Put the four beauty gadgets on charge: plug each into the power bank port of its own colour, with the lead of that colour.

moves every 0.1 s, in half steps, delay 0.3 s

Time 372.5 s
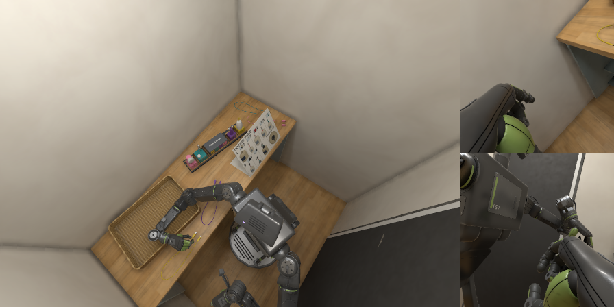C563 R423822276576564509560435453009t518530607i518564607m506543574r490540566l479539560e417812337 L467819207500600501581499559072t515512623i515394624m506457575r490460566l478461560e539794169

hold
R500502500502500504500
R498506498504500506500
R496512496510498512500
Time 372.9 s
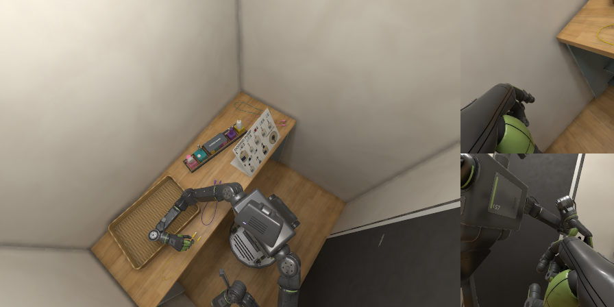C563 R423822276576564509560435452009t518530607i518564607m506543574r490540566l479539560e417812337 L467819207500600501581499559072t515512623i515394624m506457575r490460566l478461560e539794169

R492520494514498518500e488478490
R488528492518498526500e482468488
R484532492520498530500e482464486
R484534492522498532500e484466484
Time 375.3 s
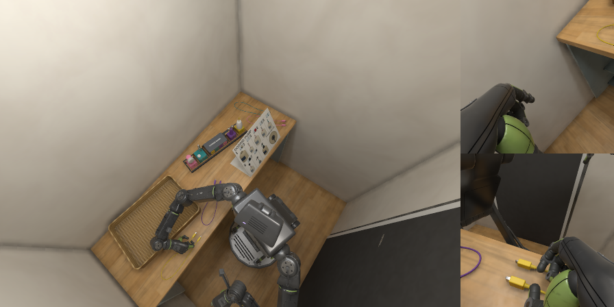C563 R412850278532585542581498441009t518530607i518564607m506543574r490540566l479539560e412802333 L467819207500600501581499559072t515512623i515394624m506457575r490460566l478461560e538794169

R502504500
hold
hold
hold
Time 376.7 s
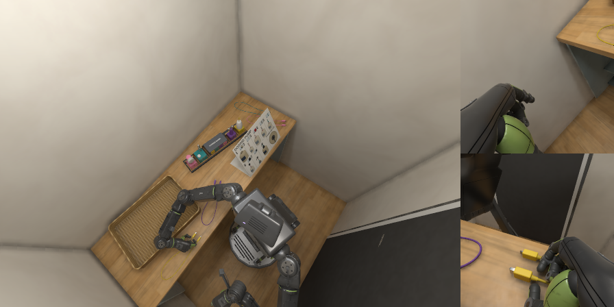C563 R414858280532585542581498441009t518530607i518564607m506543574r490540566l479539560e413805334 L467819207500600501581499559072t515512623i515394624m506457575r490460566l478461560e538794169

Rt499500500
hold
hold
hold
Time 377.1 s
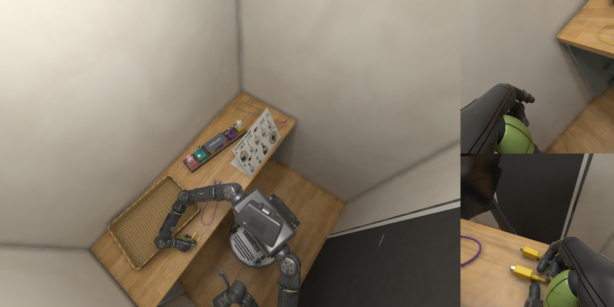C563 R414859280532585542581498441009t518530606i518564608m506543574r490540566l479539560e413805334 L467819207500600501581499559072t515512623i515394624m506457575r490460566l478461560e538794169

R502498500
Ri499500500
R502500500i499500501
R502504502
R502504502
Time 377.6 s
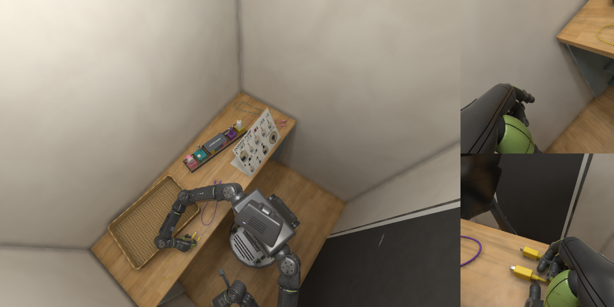C563 R414859280532585542581498441009t518530606i518564608m506543574r490540566l479539560e413805334 L467819207500600501581499559072t515512623i515394624m506457575r490460566l478461560e538794169

Rt499500501
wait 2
Rt499505501i500495500
R502500502i501495500
R502498502i501494500
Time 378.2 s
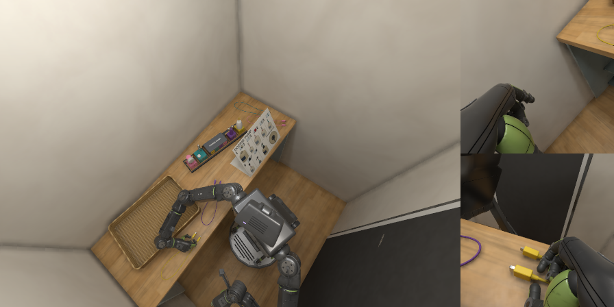C563 R414859280532585541581498441009t518530606i518564608m506543574r490540566l479539560e413806334 L467819207500600501581499559072t515512623i515394624m506457575r490460566l478461560e538794169

R502502502t499502500i501494500
R504506500i500494500
R502498500t499502500i500494500
R502496502t499503500i501495499
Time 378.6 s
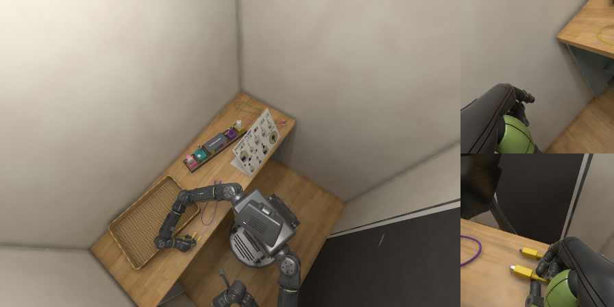C563 R413859280532585542581498441002t518534607i518559608m506543574r490540566l479539560e413805334 L467819207500600501581499559072t515512623i515394624m506457575r490460566l478461560e538794169

Rt499499500i500499499
Rt500502498i501496497m500500498r500500498l500500499
Rm500500497r500500497l500500497
Rm500500497
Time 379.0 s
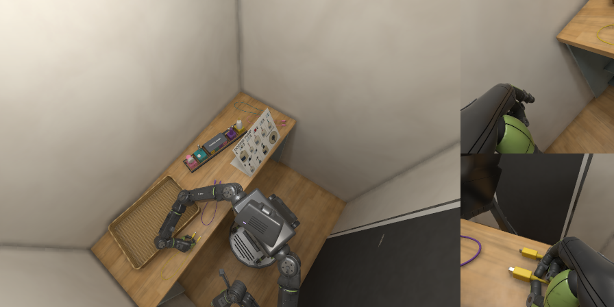C563 R413859280532585542581498441000t518536607i519553609m506543574r490540566l479539560e413805334 L467819207500600501581499559072t515512623i515394624m506457575r490460566l478461560e538794169

Rt501504498i501496498m500500497r500500497l500500498
R502500500t501510496i502491495m500500497l500501498
R502504500t502515492i503486491m500500497r500500497l501501498
Rm500500497r500500497l501501498
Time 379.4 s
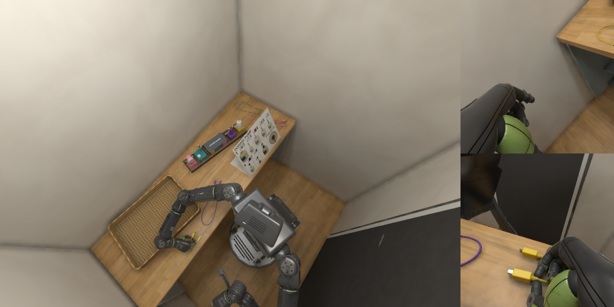C563 R413859280532585542581498441000t518535606i519552608m506544572r490540564l479539557e413806334 L467819207500600501581499559072t515512623i515394624m506457575r490460566l478461560e538794169

Rm500500497l500501498
Rm500500497r500501497l500500498
Rm500500497l500500498
R504502502m500501498l500501498
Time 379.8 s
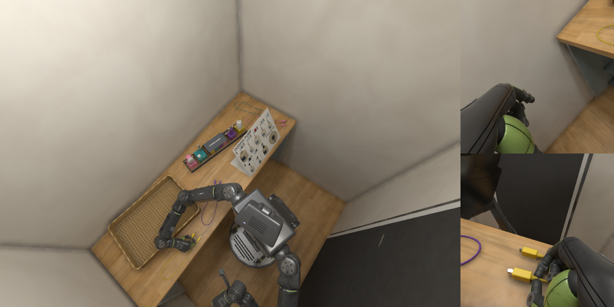C563 R413859280532585542581498441000t518536605i519551607m506544568r491540560l479540555e413806334 L467819207500600501581499559072t515512623i515394624m506457575r490460566l478461560e538794169

Rm500501498r499501499
R504494502
R504482502
R502482502r500501499
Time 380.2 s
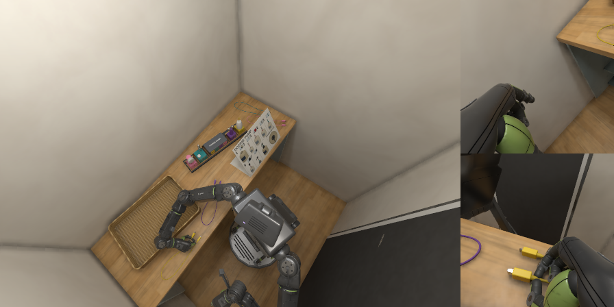C563 R413859280532585542581498441000t518537605i519551607m507544564r491541557l478541552e413806334 L467819207500600501581499559072t515512623i515394624m506457575r490460566l478461560e538794169

R500490500
R502496500
hold
Lt500497501i500503501
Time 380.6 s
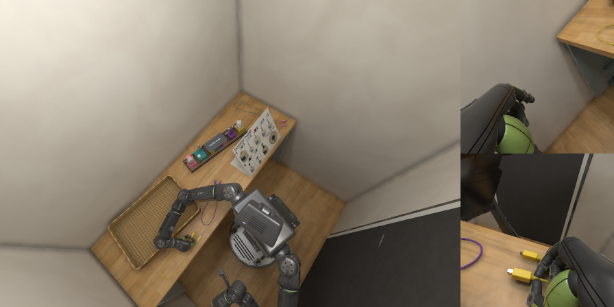C563 R414857280532585542581498441000t518537606i519551607m507545563r490542556l478542551e413805335 L467819207500600501581499559072t515512623i515394624m506457575r490460566l478461560e538794169

R502494500 L498500506500502500500t500488502i500511502
R500488500 L494502514502506500500t500489501i500511501
R498478498 L484504528504512500500t500489499i500513496
R498468496 L476506542504518500500t500492496i500511491
R498454494 L466510556506526502500t500490490i501513483
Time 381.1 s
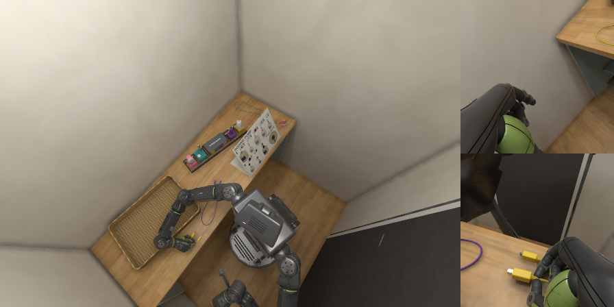C563 R414856280532585542581498441000t518537606i519551607m507545563r490542556l478542551e413805335 L466819208500600501581499558060t515504625i515403626m506457575r490460566l478461560e538794169

R496440494 L458514568508532502500t501488484i501511487
R494428504 L454514574508534502500t501490486i501510492
R496424522e488460524 L452514578508534500500t501488492i501510498
R500426548e488450550 L452514578510536500500t500490497i501511500
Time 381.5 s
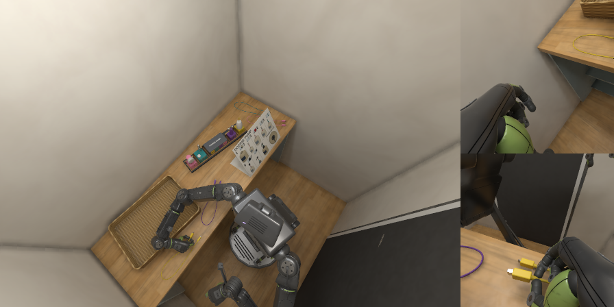C563 R413848279532585542581498441000t518537606i519551607m507545563r490542556l478542551e412803334 L460821217500600505589497545037t516490618i516421612m506457575r490460566l478461560e532796171

R506432570e496456570 L452516578510536502500t501489499i501505500
R510440580 L454516578510536502500i501504500
R510442580 L454514576510534502500t500500499i501505498m500500499r500500499
R508450570 L452516574510534502500t500505500i500502500m500499500r499500500
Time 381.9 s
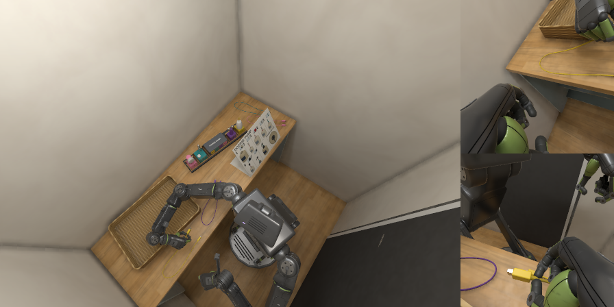C563 R412833285532585542581499441000t518537606i519551607m507545563r490542556l478542551e410794340 L449825234503599511598495519016t517476606i517434608m506457574r490460566l478461560e520800177

R506458556 L452516574510536502500t500499500m500499500r500500501e452508538
R506470538 L452516570510536502500m500500501r500500501e454504538
R506480524 L454516566510534502500t500496500
R504490510 L454522554510534502500t500492497i501508496m500500499r500500499l501500499
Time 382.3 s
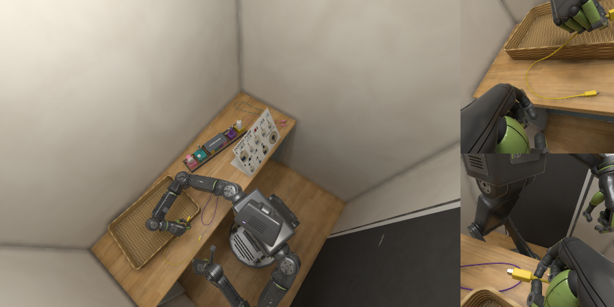C563 R413822302532585541581498441000t518537606i519551607m507545563r490542556l478542551e412788356 L439828251506598517600495493013t517475606i518437607m506456574r490460566l478461560e510804184

L454528540510534502500t500499500i500499500m500500499l501500500
L456532526510534502500i499498501
L458534516510534502500i499496502m500500501
L464532510508530502500
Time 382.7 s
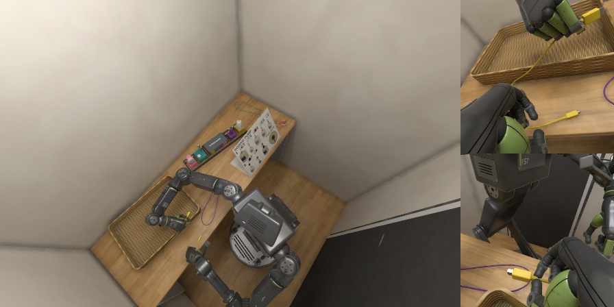C563 R413819306532585542581498441000t518537606i519551607m507545563r490542556l478542551e413786362 L428833264511597522594497467004t517467605i518440606m506456574r490460566l479461559e500805193

R504496500 L470528508506524502500
L480518506504518500500
L488510504504512500500
R504498500
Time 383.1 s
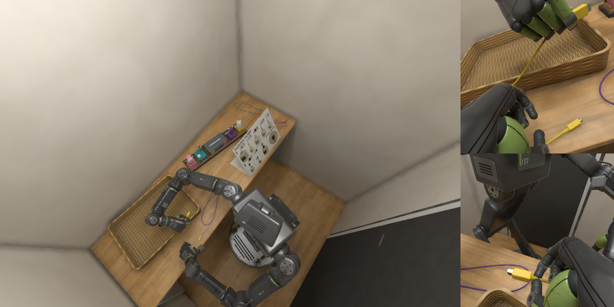C563 R413819306532585542581498441000t518537606i519551607m507545563r490542556l478542551e413786361 L419840268516596525584500446008t517470606i518436608m506456574r490460566l479461559e495807200

L502500500
hold
hold
hold
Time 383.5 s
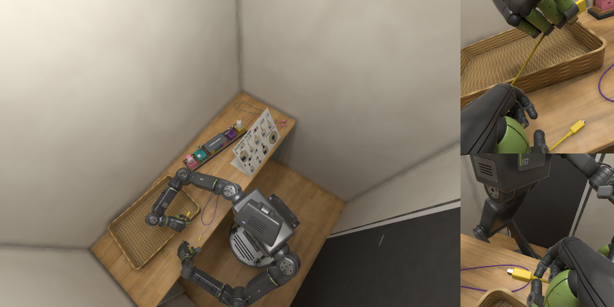C563 R414819306532585542581498441000t518537606i519551607m507545563r490542556l478542551e413786362 L416843269518595526580502440009t517470606i518436608m506456574r490460566l479461559e492808205

hold
hold
L504496498
L506494498
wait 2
L502498500
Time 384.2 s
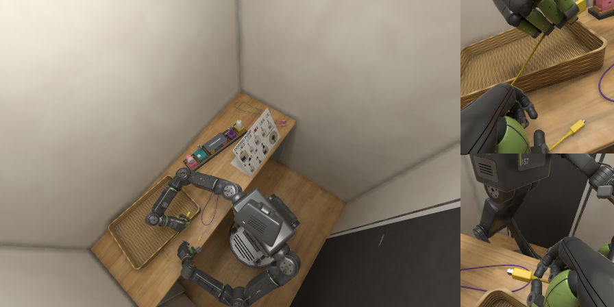C563 R414819306532585542581498441000t518537606i519551607m507545563r490542556l478542551e413786362 L416843269517595526580502440009t517470606i518436608m506456574r490460566l479461559e492808204

L504500500
L506504504500498500500
L512510506500492500500
L518520512500486502500
L524532518500482502500
L530540522500476500500
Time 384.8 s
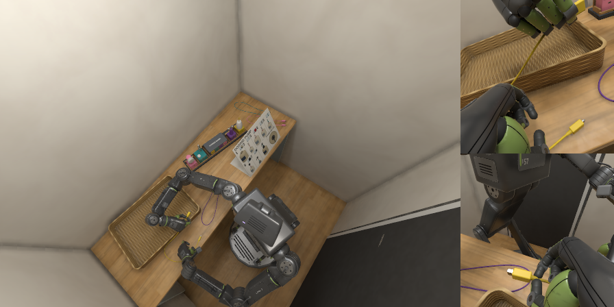C563 R414819306532585542581498441000t518537606i519551607m507545563r490542556l478542551e413786362 L417843269517595526580502440009t517470606i518436608m506456574r490460566l479461559e493808204

L530544522500476500500
L524544520500484500500
L516536514500492500500
L508524506
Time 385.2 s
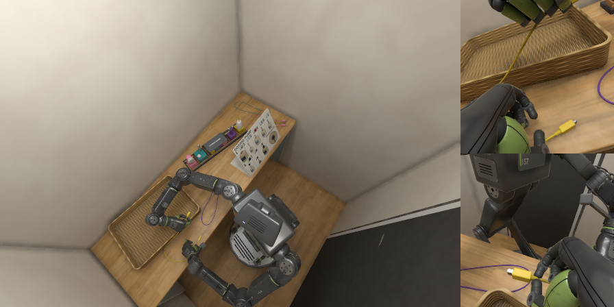C563 R414819306532585542581498441000t518537606i519551607m507545563r490542556l478542551e413786362 L421850273513595528588502452009t517470606i518436608m506456574r490460566l479461559e497814203

L504514502
L502508500
L502502500
hold
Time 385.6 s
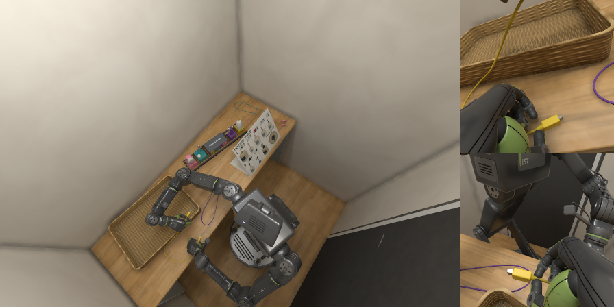C563 R414819306532585542581498441000t518537606i519551607m507545563r490542556l478542551e413786362 L424858276511595529591502459009t517470606i518436608m506456574r490460566l479461559e501819204

hold
Lt500495500i501505500
L504500496
L504502496i500505500
L502504498i500505500
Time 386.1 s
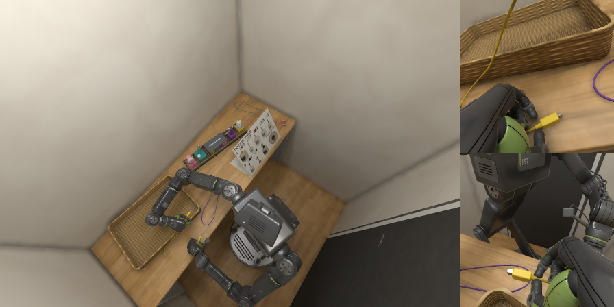C563 R414819306532585542581498441000t518537606i519551607m507545563r490542556l478542551e413786362 L424859276511595529591502459008t517470606i518436608m506456574r490460566l479461559e501819205

L502506500t500499500i500505500
L504506500t500498500i501505500
L504498500i501505500
Lt500502501i500501500
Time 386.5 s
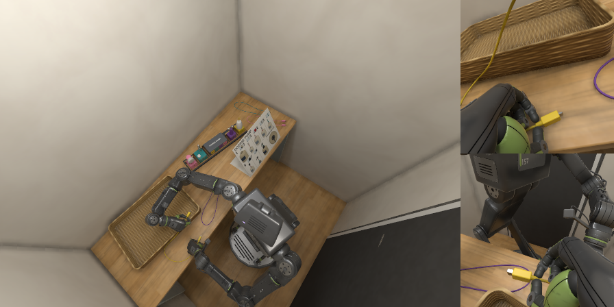C563 R414819306532585542581498441000t518537606i519551607m507545563r490542556l478542551e413786362 L424860276511595529591502459000t517465606i518443608m506456574r490460566l479461559e501820204

Lt500499499i500503498m500500498l500500499
Lt500498499m500500497r500499498l500500498
Lm500500497r500500497l500500497
Lm500500497r500500497
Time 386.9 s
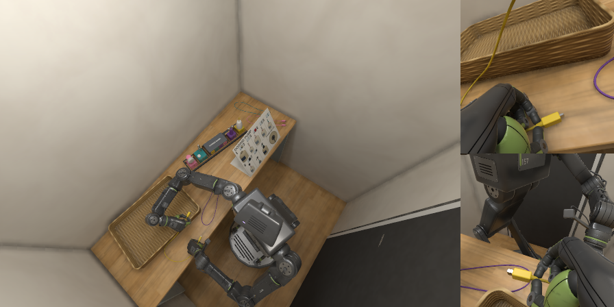C563 R414819306532585542581498441000t518537606i519551607m507545563r490542556l478542551e413786362 L424860276511595529591502459000t517465606i519446609m506456574r490460566l479461559e501820204

Lt501494498i501506497m500500497r500499498
L502502500t501489495i502510494m500500497r500499498l500499498
L502504500t502485492i503514491m500500497r500500497
Lm500500497r500500497l500499498
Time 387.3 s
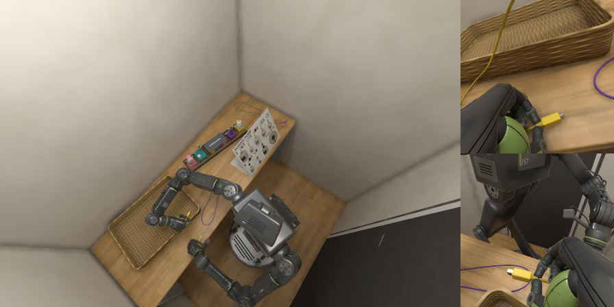C563 R414819306532585542581498441000t518537606i519551607m507545563r490542556l478542551e413786362 L424860276511595529591502459000t517464606i519447608m506456570r490460563l479461556e501820204

Lm500500497r500500497l500499498
Lm500500497l500499498
Lr500499498l500499498
Lm500499498l500499498
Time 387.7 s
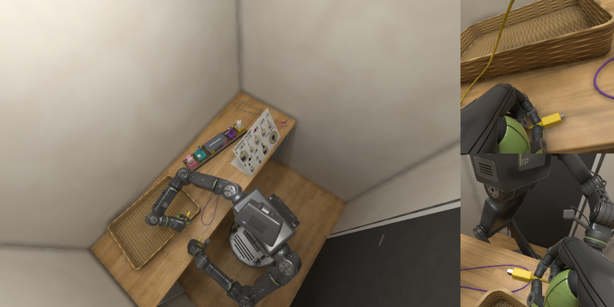C563 R414819306532585542581498441000t518537606i519551607m507545563r490542556l478542551e413786362 L424860276511595529591502459000t518463605i519448607m507456566r490459559l478459554e501820205

L504500498
L504490498r499499499
L504482500
L502484500
L502492500
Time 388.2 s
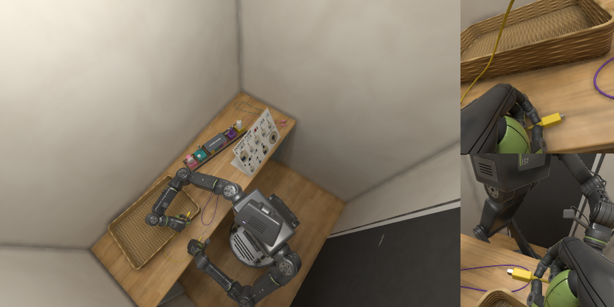C563 R414819306532585542581498441000t518537606i519551607m507545563r490542556l478542551e413786362 L424860276511595529591502459000t518463605i519448607m507455563r490458557l478458551e501820205

hold
hold
L502500500492500504500
L502502500484498508500
L504502500480500510500
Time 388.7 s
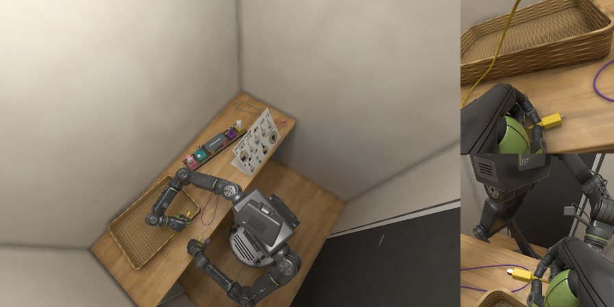C563 R414819306532585542581498441000t518537606i519551607m507545563r490542556l478542551e413786362 L424858276511595529591502459000t517463605i519448607m507455563r490458556l478458551e501819204

L504500500480500510500
hold
L502498500496500502500
hold
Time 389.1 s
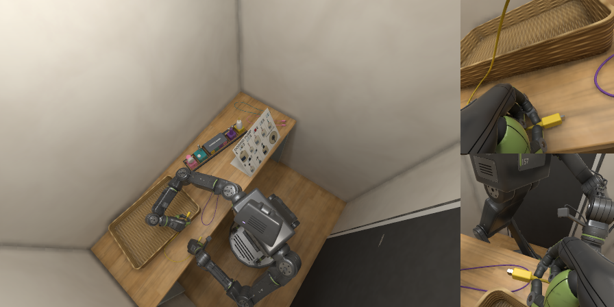C563 R414819306532585542581498441000t518537606i519551607m507545563r490542556l478542551e413786362 L424859275507598520591502459000t517462605i519448607m507455563r490458556l478458551e500819205

hold
L502502500
L504504500
L504504500
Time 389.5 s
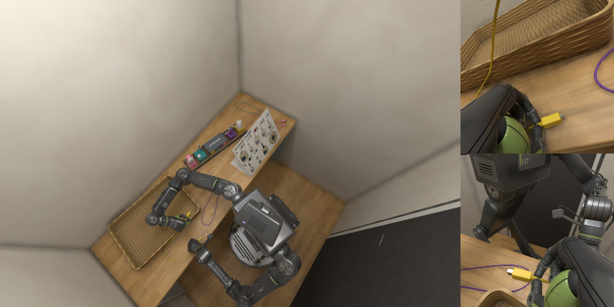C563 R414819306532585542581498441000t518537606i519551607m507545563r490542556l478542551e413786362 L424859275504599514591502459000t518462605i519448607m507455563r490458556l478458551e499818205

hold
hold
hold
R504494500500498500500 L502492500
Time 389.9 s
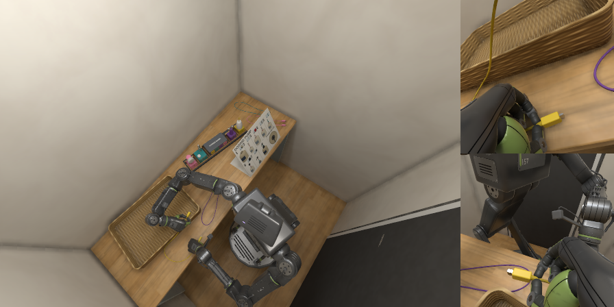C563 R414819306532585542581498441000t518537606i519551607m507545563r490542556l478542551e413786362 L424860275504599515591502459000t517462605i519448607m507455563r490458556l478458551e500819205

R504488500500496502500 L502486500
R504480500498490502500 L502474500
R504472500498486502500e494486490 L504462500
R504462498498482504500e490464488 L504446500
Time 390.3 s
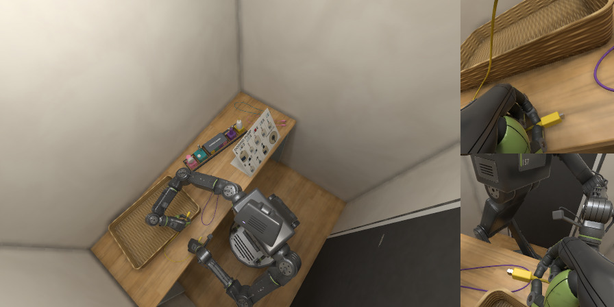C563 R414819306532585542581498442000t518537606i519551607m507545563r490542556l478542551e413786361 L424859275504599514591502459000t517462605i519448607m507455563r490458556l478458551e499818205

R506456500496478504500e490446490 L504434498
R506450500496474504500e490428490 L512422498502496496500
R506446502496472504500e494420486 L522414496506490494500e488480496
R506450502496472504500e498424484 L542416494510484488500e498476480
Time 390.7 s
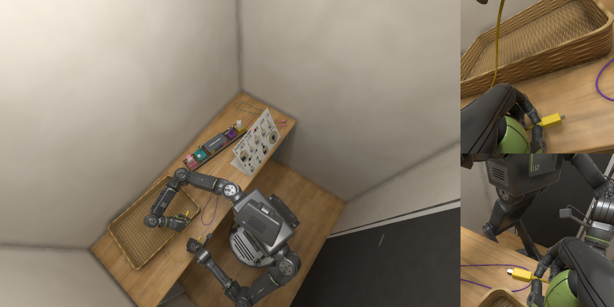C563 R414812306525586544587499452000t518537606i519551607m507545563r490542556l478542551e412782360 L424851275504599514591502459000t517462605i519448607m507455563r490458556l478458551e498816204

R506458502496470504500e500428484 L560418492516478484500e504474470
R506468502498470504500e502438480 L568420490518476482500
R506478502498472504500e504448482 L570424490518476480500
R504486504498472502500e504456482 L568424490518474480500
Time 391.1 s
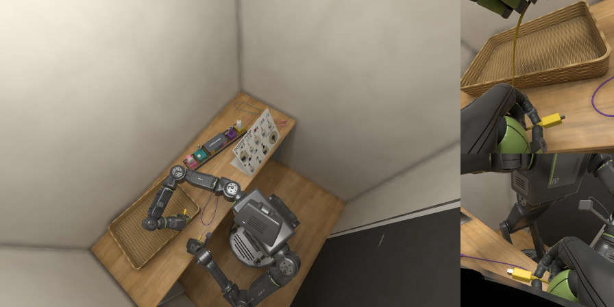C563 R414802307513588545596501471000t518537606i519551607m507545563r490542556l478542551e411766357 L430833274509597520594498467000t517462605i519448607m507455563r490458556l478458551e496810201

R504494504498472502500e502466480 L568426490518474480500
R504496502500472502500e502472482 L568426490518476480500e508468472
R504498502500474502500e502476484 L566428490518476480500e508454466
R504498502500480502500 L558436490516478482500e508462470
